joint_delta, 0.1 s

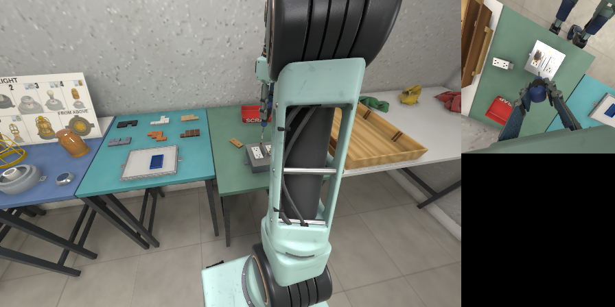R joints 2 17 -21 83 4 82 121, 486 -154 222, -2 -3 -100, -60 80 -1, 31. Torso joints 261. Base. Camera -2 114 549, 68 -18 -71, -26 -97 0

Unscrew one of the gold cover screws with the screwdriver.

R515496522508491488354492
